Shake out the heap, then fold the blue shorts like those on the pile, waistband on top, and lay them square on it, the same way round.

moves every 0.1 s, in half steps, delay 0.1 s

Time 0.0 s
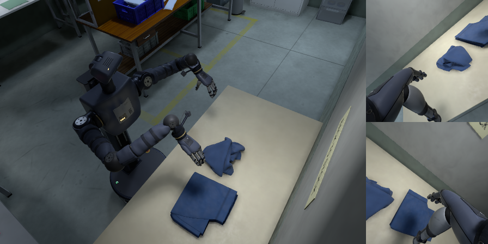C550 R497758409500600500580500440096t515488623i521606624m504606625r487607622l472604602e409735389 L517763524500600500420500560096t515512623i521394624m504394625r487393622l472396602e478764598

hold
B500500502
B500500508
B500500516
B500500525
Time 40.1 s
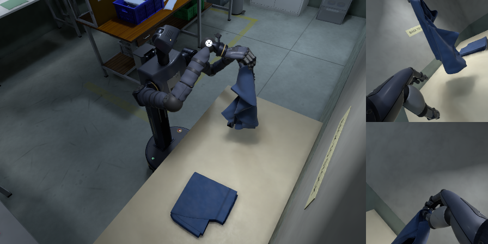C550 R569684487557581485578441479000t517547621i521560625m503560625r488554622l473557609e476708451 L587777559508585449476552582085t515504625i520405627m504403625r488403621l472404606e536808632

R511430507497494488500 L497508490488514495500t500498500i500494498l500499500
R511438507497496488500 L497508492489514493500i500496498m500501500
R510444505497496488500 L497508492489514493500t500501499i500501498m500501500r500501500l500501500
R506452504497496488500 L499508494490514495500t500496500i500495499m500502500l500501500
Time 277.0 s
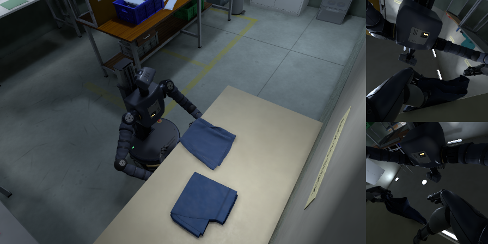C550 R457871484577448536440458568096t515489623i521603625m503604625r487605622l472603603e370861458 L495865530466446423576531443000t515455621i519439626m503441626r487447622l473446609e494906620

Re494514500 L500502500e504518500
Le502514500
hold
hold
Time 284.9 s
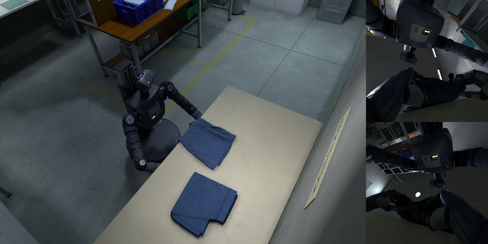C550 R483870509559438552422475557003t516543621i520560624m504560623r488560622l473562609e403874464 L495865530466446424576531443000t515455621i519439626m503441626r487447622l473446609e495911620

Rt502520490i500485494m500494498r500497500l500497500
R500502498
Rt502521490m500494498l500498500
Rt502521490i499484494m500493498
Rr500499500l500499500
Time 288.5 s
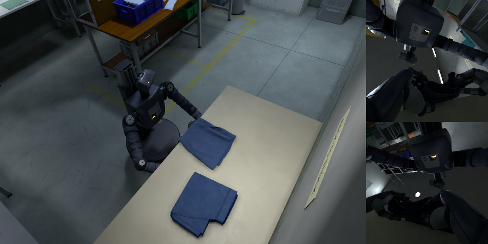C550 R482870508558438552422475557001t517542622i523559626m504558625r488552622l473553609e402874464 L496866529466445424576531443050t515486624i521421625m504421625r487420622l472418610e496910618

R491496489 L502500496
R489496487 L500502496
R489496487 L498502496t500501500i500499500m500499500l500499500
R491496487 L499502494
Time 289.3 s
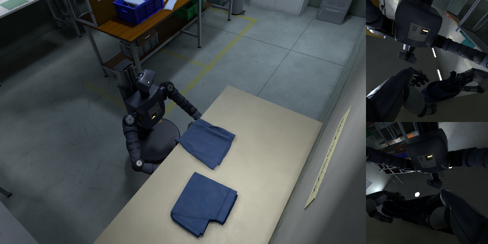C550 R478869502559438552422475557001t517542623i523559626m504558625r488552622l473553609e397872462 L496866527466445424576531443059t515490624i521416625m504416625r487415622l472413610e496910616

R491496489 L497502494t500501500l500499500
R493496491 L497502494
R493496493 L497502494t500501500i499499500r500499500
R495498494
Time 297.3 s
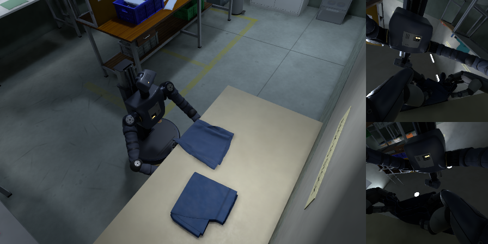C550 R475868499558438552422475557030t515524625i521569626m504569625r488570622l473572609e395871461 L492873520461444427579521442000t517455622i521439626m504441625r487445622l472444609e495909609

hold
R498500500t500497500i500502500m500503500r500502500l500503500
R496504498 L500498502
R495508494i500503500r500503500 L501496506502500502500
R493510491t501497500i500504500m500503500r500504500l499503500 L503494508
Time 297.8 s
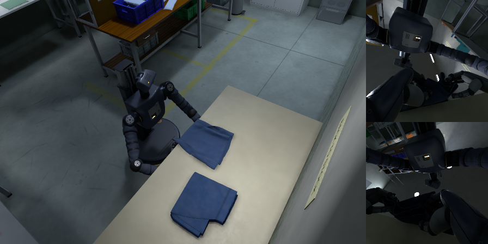C550 R475868499558438552422475557036t514521625i521572626m504572625r488572622l473575609e395871461 L492873521461444427579521442000t517455622i521439626m504441625r487445622l472444609e495909609

R493512489i500503500r500503500 L501494508502500504500
R491516489t500496500i500504500m500504500r500504500l500504500 L501494508
R489516489i500502500r500502500 L503492510502500502500
R489516487t500495500i500504500m500505500r500504500l500505500 L503490512502500502500
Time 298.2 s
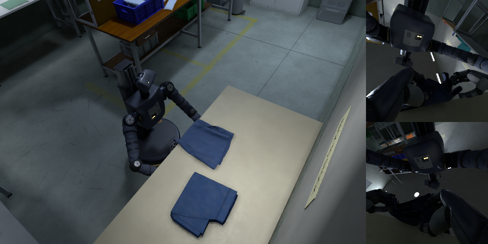C550 R473870497558438552422475557041t515519625i521575626m504575625r488576622l472578609e394872461 L493872522462444426578524442000t517455622i521439626m504441625r487446622l472444609e495909611

R489516487t500497500i500502500m500502500r500502500l500502500 L503490512502500504500
R489514489t500495500i500505500m500505500r500505500l500505500 L503490512
R491514489t500497500i500503500m500503500r500503500l500502500 L503490512500500502500
R491512489t500495500i500506500m500506500r500506500l500504500 L503490512502500502500
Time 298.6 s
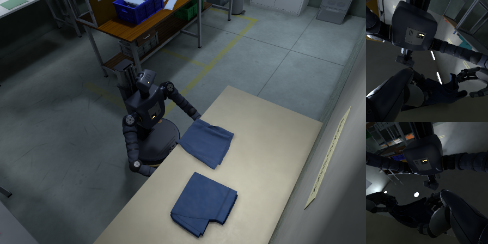C550 R471874494559438552422475557051t515514625i521580626m504580626r488580622l473583609e393873461 L493869525463445425578526443000t517455622i521439626m504441625r487446622l472444609e495910614

R491510491i500503500m500503500r500503500 L503490512502500504500
R490506495500500502500t500494500i500505500m500505500r500505500l500505500 L503490514502500504500
R490502499i500504500r500504500 L503490512
R490500501502498504500t500495500i500505500m500505500r500505500l500504499 L503490512502500502500
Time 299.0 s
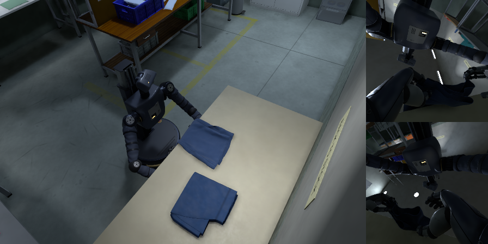C550 R469877492559438552422474557062t515508625i521585626m504585626r487586622l472588609e392874461 L494867528465445424577529443000t517455622i521439626m504441625r487446622l472444609e495910617

R490500503t500495500i500505500m500505500r500505500l500503499 L503490512
R488502503500500504500t500495500i500505500m500505500r500505500l500504498 L503490512502500502500
R488502503t500495500i500505500m500505500r500505500l500505498 L501492510502500504500
R488500503500500502500t500496500i500504500m500504500r500504500l500505498 L501494508
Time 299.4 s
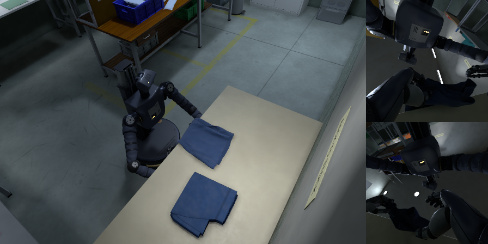C550 R466877493560440552423472557074t515502625i521592626m504591626r487592622l473592608e389874461 L495865530465446424577531444000t517455622i521439626m504441625r487446622l472444609e496910620

R490500503500500504500t500495500i500505500m500505500r500505500l499506497 L503494508502500502500
R492500501500500504500 L501492508502500502500
R494500501 L501494506502500504500
R496500502502500502500 L502498504
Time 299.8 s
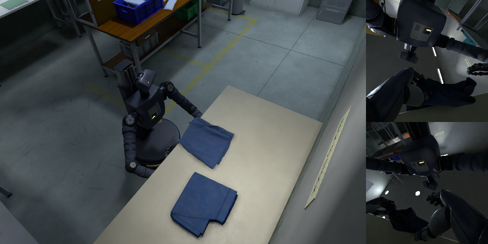C550 R464877493562441552423470557086t515496625i521598626m504597626r487598622l473596607e386873460 L495864532467446423576533444000t517455622i521439626m504441625r487446622l472444609e495911622

hold
hold
hold
hold
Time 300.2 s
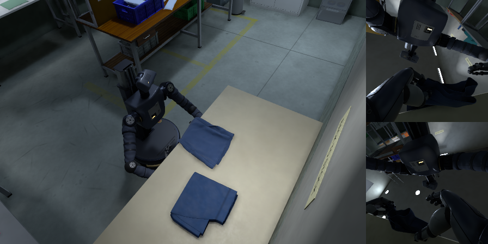C550 R463877493562441552424469557087t515496625i521598626m504598626r487598622l473595607e385873460 L496863532467446422576534444000t517455622i521439626m504441625r487446622l472444609e495911623

hold
hold
hold
R506498502498498500500t500498500i500502500m500502500r500502500l499505498
R510496503496498500500t500497500i500503500m500504500r500503500l499506497
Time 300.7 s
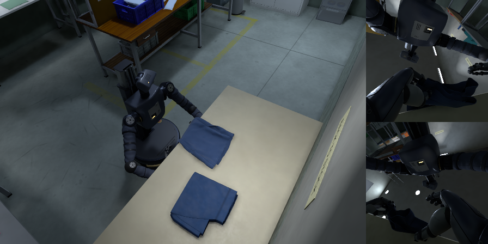C550 R463877493562441552424469557087t515496625i521598626m504598626r487598622l473595607e385873460 L496863532467446423576534444000t517455622i521439626m504441625r487446622l472444609e495911623

R514494505494500500500
R517494507t501497499i500502499m500503499r500503500l500504498
R521494508496498500500m500502500
R521492508496498500500t500497499i500503499m501503500r500503500l499504498
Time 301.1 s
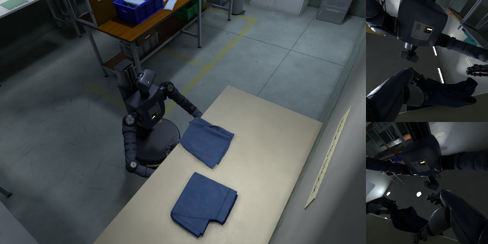C550 R466876494562443554423471557094t515493624i521601626m503602625r487602622l473599605e388872460 L495863532467446423576534444000t517455622i521439626m504441625r487446622l472444609e495911623

R519492510496500500500
R519492512496500500500i500504499m500501500
R519494516
R519494518m500499500l500499500
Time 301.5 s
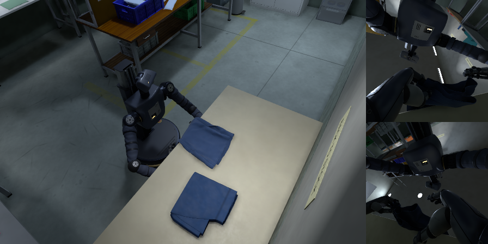C550 R470875496561444556423472557096t515490624i521602625m504604625r487604622l472603603e392871460 L495863532467446423576534444000t517455622i521439626m504441625r487446622l472444609e495911623

R520492520e520492502
R522492524t500501500r500499500e524484500
R522492526l501498501
R522494524
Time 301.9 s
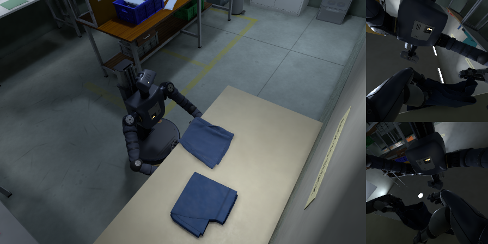C550 R476873501561445556423473557096t515490623i521603625m504604625r487604622l472602603e396870461 L495863532467446423576534444000t517455622i521439626m504441625r487446622l472444609e495911623

R522494524
R520494524i500499500m500499500
R518494522
R516494519t500501501r500499500e518490503
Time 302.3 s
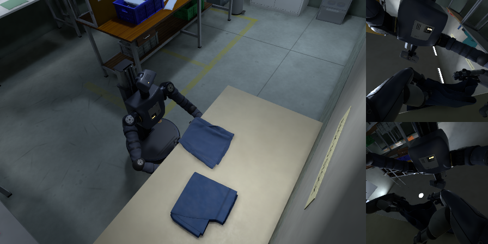C550 R481872507561444556423473557096t515491623i521603625m504603625r487604622l473600604e400870462 L495863532467446423576534444000t517455622i521439626m504441625r487446622l472444609e495911623

R515494517
R511494513
R505498506
hold
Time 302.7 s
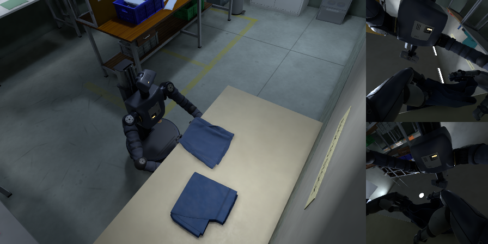C550 R484870510561445556423473557096t515491624i521602625m504603625r487603622l473600604e403869463 L496863532467446423576534444000t517455622i521439626m504441625r487446622l472444609e495911623

hold
Rt500503500i500497500m500497500r500497500l499500501
Rt500505501i500496501m500499500
Rt500502500i500498500m500497500l499502499
Rl500499500
Rt500502500i500497500m500496500r500497500l500499500
Rt500504501i500498501m500499500l500497502
Rt500512501i500494501m500497500
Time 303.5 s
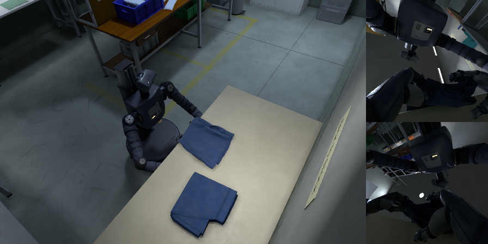C550 R484870510561445556423473557088t515495625i521598625m504599625r487599622l472600604e403869463 L495863532467446423576534444000t517455622i521439626m504441625r487446622l472444609e495911623

Rt500502500i500499500m500499500
Rt500507501i500496500m500497500
Rt500494499i500502499m500499500
Rt500498499i500499499m500497500r500497500l500497501
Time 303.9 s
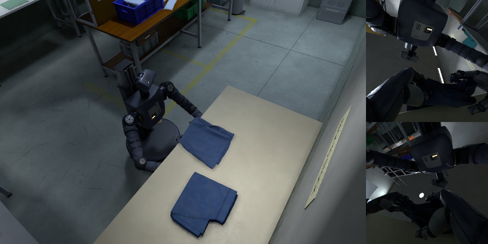C550 R484870510561445556423473557076t515503626i521594626m504596625r487597622l472598606e403869463 L495863532467446423576534444000t517455622i521439626m504441625r487446622l472444609e495911623

Rt500501500i499500500m500499500r500494500l500495502
Rt500500499i500499500m500498500r500498500l500498501
Rt500505500i500496500m500498500r500494500l500496502
Rt500512500i500492500m500496500r500498500l500498501
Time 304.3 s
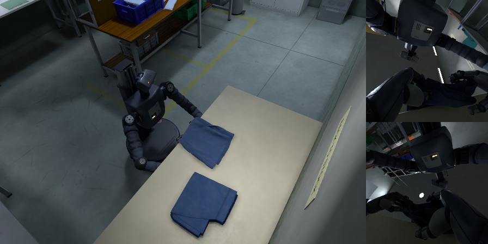C550 R484870510561445556423473557077t515502625i521593626m504594625r487593622l472594607e403869463 L495863532467446423576534444000t517455622i521439626m504441625r487446622l472444609e495911623

Rt500501500i500501500m500499500
Rt500508500i500496500m500496500r500496500l500496501
Rt500497499i500499500r500497500l500498501
Rt500503500m500499500r500496500l500497501
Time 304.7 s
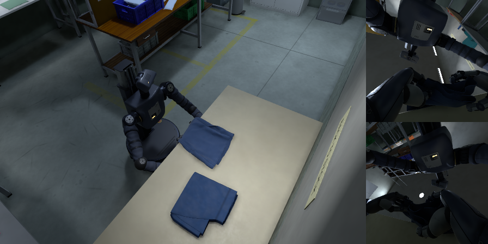C550 R484870510561445556423473557065t515510625i521588626m504590625r487588622l472589609e403869463 L495863532467446423576534444000t517455622i521439626m504441625r487446622l472444609e495911623

Rt500496500m500498500r500500499l500501500
Rt500501500i500497500m500496500r500498500l500497500
Rt500503500i500499500m500499500r500497500l500497500
Rt501513499i500495500m500498500
Rt500502500i500499500r500496500l500497500
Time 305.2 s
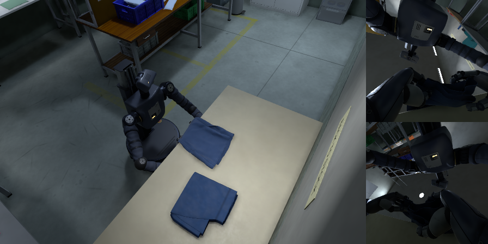C550 R484870510561445556423473557062t515510625i521586626m504587625r488585622l472586609e403869463 L495863532467446423576534444000t517455622i521439626m504441625r487446622l472444609e495911623

Rt500509499i500493500m500494500r500495500l500495500
Rt499498500i500501500m500499500r500498500l500498500
Rt500505500i500498500m500499500r500498500l500498500
Rt500494500m500498500r500501500l500502500
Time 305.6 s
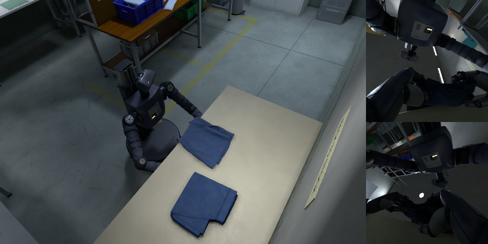C550 R484870510561445556423473557051t515517624i521582626m504584625r488581622l472582609e403869463 L496863532467446423576534444000t517455622i521439626m504441625r487446622l472444609e495911623

Rt500498500i500496500m500496500r500498500l500499500
Rm500495500
Rt500508499m500500499r500497500l500496500
Rt501516498i500494499m500499499r500497500
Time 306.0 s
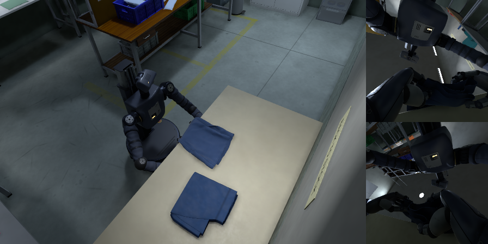C550 R484870510561445556423473557050t515515624i521579626m504580625r488579622l472582609e403869463 L495863532467446423576534444000t517455622i521439626m504441625r487446622l472444609e495911623

Rt500502500i500496500m500496500l500497500
Rt500505499i500495499r500495500l500495500
Rt501512497i500491498m500493499r500494500l500494500
Rt502523494i500487498m500492499l500495500
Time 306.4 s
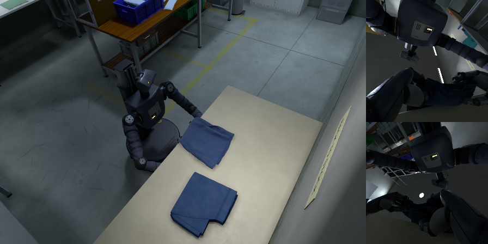C550 R484870510561445556423473557035t515524623i521573625m504576625r488574622l473576609e403869463 L495863532467446423576534444000t517455622i521439626m504441625r487446622l472444609e495911623

Rt502522493i500487497m500492498r500496500l500496500
Rt501516495i500489498m500493499r500495500l500495500
Rt500508498m500494500r500494500l500494500
Rt500505499r500494500l500495500
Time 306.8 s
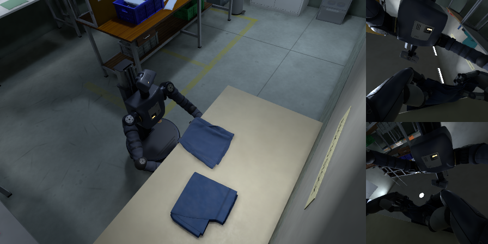C550 R484870510561445556423473557005t517544619i521562623m505567623r488568622l473570609e403869463 L495863532467446423576534444000t517455622i521439626m504441625r487446622l472444609e495911623

Rt501508497i499491498m500495499r500495500l500495500
Rr500496500l500496500
Rt501512495i499489497m500495499r500497500l500497500
Rt501515493i500487496m500495499r500498500l500498500
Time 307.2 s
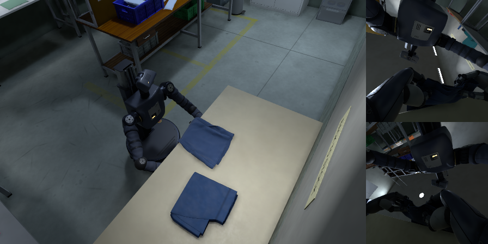C550 R484870510561445556423473557003t517544620i520562624m504563623r488562622l473564609e403869463 L496863532467446423576534444000t517455622i521439626m504441625r487446622l472444609e495911623

Rt502516493i500486496m500495499r500498500l500498500
Rt502517492i500485495m500494498r500498500l500498500
Rt502518492i499484495r500498500l500497500
Ri499483494m500494498r500498500
Rt501518491m500494498r500498500
Rt501519491i499482494m500493498r500498500l500498500
hold
Rt502520490i499482493r500499500
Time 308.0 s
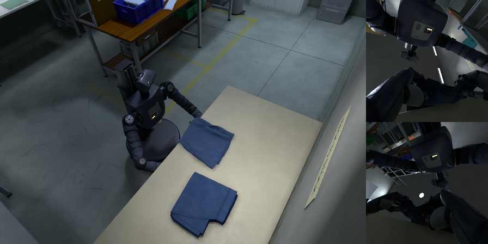C550 R484870510561445556423473557001t517545621i521562626m504560624r488557622l473559609e403869463 L496863532467446423576534444000t517455622i521439626m504441625r487446622l472444609e495911623

Rt502521490i499481493m500492497r500498500l500498500
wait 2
Rt502521489i500480492m501492497r500499500
hold
R500500500500500502500t502522489
R496498504503500506500l500499500 L496498502504500504500
R492496505507500509500i499479492 L494496505507500509500
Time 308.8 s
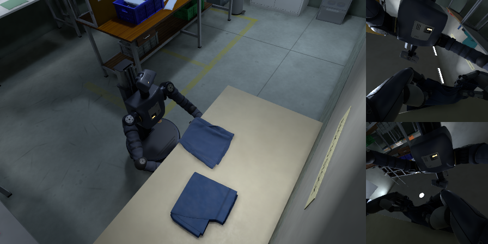C550 R484870510561445556423473557001t517545621i521562626m504559625r488554622l473557609e403869463 L496863532467446423576534444000t517455622i521439626m504441625r487446622l472444609e495911623

R489494507509500511500r500499500 L491496507507500511500
R487492509509500513500 L489496509507500511500
R485490511509500513500 L489496509507500511500
R485490511509498511500 L489496511507500511500
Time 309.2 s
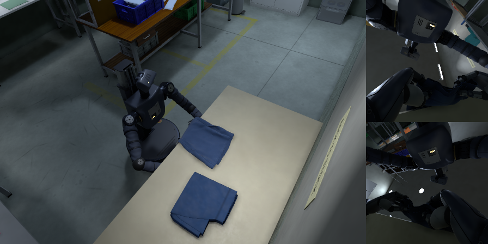C550 R482869512566447553426462555001t516545621i520562626m504559625r488554622l473556609e399868461 L494863534471448420573543446000t517455622i521439626m504441625r487446622l472444609e493913626

R483490511507498511500 L487496511507500511500
R483488511507500513500 L485496511507500511500
R481488512509500511500 L485494513507500511500
R481488514509500511500 L485494513507500511500
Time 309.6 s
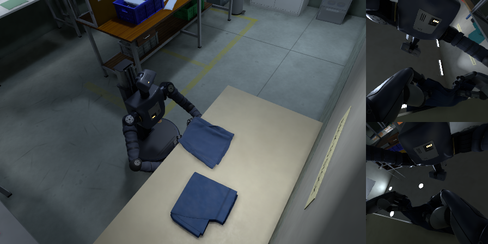C550 R479867514571450550429452552001t516545621i520562626m504559625r488553622l473556609e394867460 L491862536475451417569552449000t517455622i521439626m504441625r487446622l472444609e490915632

R479488514509500513500 L485494513509500511500
R479486512509500513500m500491496 L483494515509500511500
R479488512509500511500 L485494515507500511500
R481488514509500511500 L485496513507500511500
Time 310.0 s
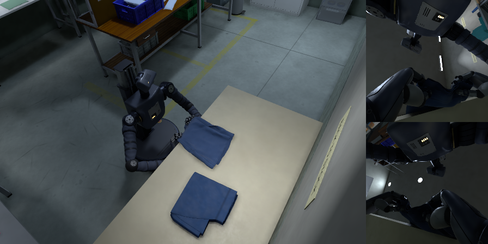C550 R474865517575454547434442549001t516545621i520562626m504559625r488553622l473556609e388867458 L488861538479455413564560453000t517455622i521439626m504441625r487446622l472444609e487916638

R481488514509500511500 L483496513507500511500i499520493m501508497
R481488512509500511500 L483494513507500511500
R481488512509498511500 L485494511507500511500l500501500
R481488512509498513500 L487494511507500511500t502476488i500520492
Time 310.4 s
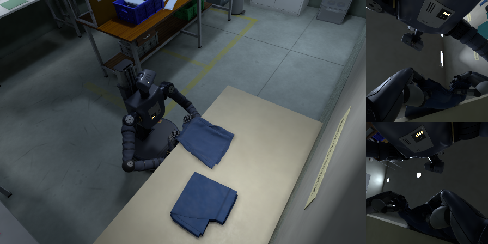C550 R470862520579457543440434544001t516545621i520562626m503559625r488553622l473556609e382866458 L484860541483458411559568457000t517456622i520439626m504442625r487446622l472444609e484917643

R483488511507500513500 L487496511507500511500m500508496r501501500
R485490511507500511500t503523488 L487496511507500511500
R485492511509500511500 L489494511507500511500t502475487l500501500
R487492509509500513500 L491496509507500511500m500509496
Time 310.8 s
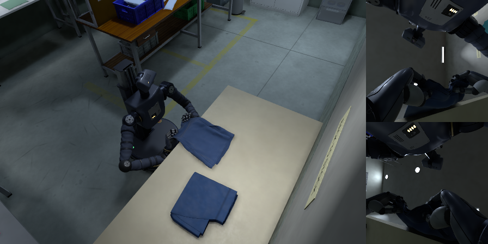C550 R466860522583462541446426540001t516544622i520562626m503559625r488553622l473556609e377865457 L482859543486462408553575461000t517456622i522440626m504442625r488446622l472445609e481917648

R489492507509500511500 L491496507507500511500
R492494505509500511500 L494498505507500509500
L496498504506500504500r500501500
R498498502 L498500502502500502500i498520492
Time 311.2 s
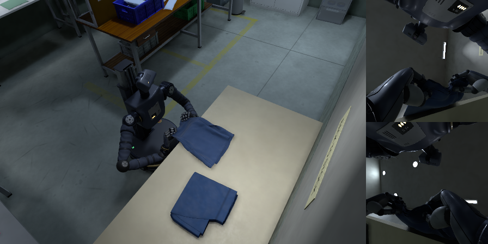C550 R464858524586467539453419534001t516544622i520562626m503559625r488553622l473556609e373864457 L480858545489467406547581466000t517456622i522440626m504442625r488446622l472446609e479917652

L500500500
hold
hold
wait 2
R500496500 L500496500
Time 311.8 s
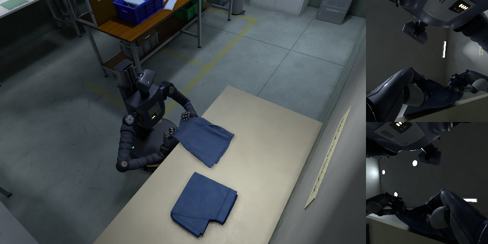C550 R464858524586467539454418534001t516544622i520562626m503559625r488553622l473556609e373864457 L480858545489467406547582466000t517456622i520439626m503442625r488447622l472446609e479917653

R500490500e500488500 L500490500e496492498
R500482500e500478500 L500482502e494484498
R500476500e500472500 L500476502e498474500
R500470500e498468500 L500470500e500468500
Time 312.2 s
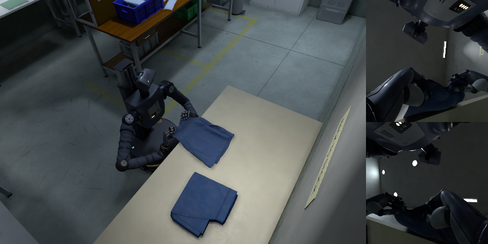C550 R464855524586467539454418534001t516544622i520562626m503559625r488553622l473556609e373862457 L480855545489467406547582466000t517456622i520439626m503442625r488447622l472446609e479915652

R500462500e498462500 L500462500e500462500
R500456500e498458500 L498456500e502460500
R500450500e496456500 L498450500e504458498
R500450500e496456500 L500450500e504458498
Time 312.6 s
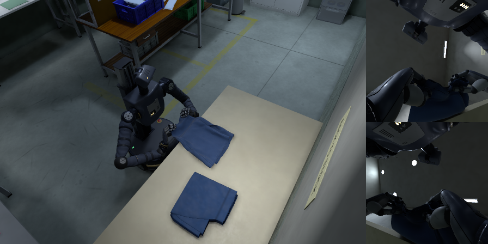C550 R464848524586467539454418534001t516544622i520562626m503559625r488553622l473556609e373854457 L480847545489467406547582466000t517456622i520439626m503442625r488447622l472446609e479907652

R500458500e498458500 L500458502e500460500
R500462500e500460500 L500462502e498462500
R500462500e500460500 L500462500e500462500
R500460502e498460500 L500460500e500460498
